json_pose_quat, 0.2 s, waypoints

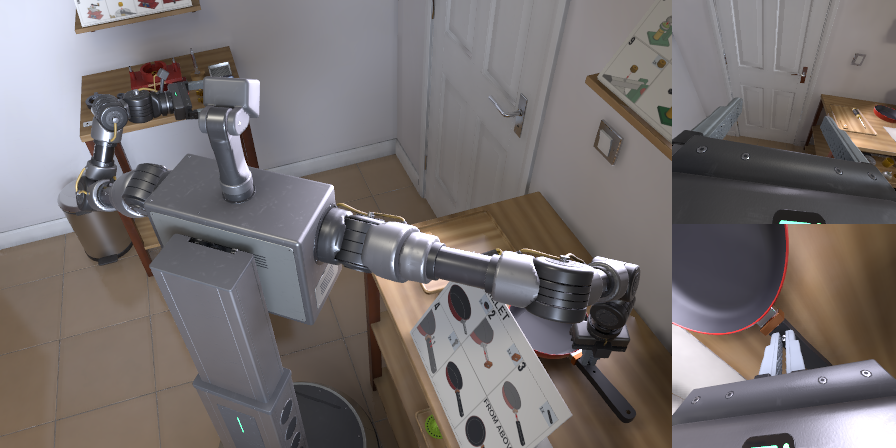R 189 -757 927, 0 0 -100, 27 -96 0, 7. L 495 348 1241, 67 -72 -15, -74 -66 -12, 110. Base. Camera -673 -568 2162, 63 31 -71, 37 -92 -7
{"right": {"position": [0.189, -0.757, 0.927], "rotation": [0.000, -0.991, -0.137, 0.001], "gripper": 0.007}, "left": {"position": [0.495, 0.348, 1.241], "rotation": [0.224, 0.677, -0.343, 0.611], "gripper": 0.110}, "base": [0.000, 0.000, 0.000]}

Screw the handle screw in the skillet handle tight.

{"right": {"position": [0.189, -0.756, 0.927], "rotation": [0.001, -0.993, 0.119, 0.001], "gripper": 0.000}}
